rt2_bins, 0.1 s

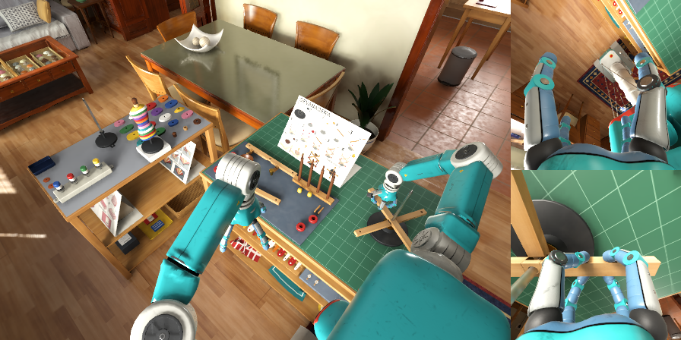R 229 -653 78, 1 -3 -100, 24 -97 3, 30, tips 0 -21 122, 22 0 122, 0 22 122, -23 0 122. L 418 -13 493, 0 0 -100, -1 -100 0, 126, tips 0 73 123, 73 0 123, 0 -73 123, -73 0 123. Base. Camera 144 225 1133, 45 -47 -76, -74 -67 -2

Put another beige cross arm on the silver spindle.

0 127 129 128 127 129 127 223 128 128 128 128 128 128 128 128 128 128 128 128 128 128 128 128 128 128 0 128 128 128 128 128 128 128 128 128 128 128 128 128 128 128
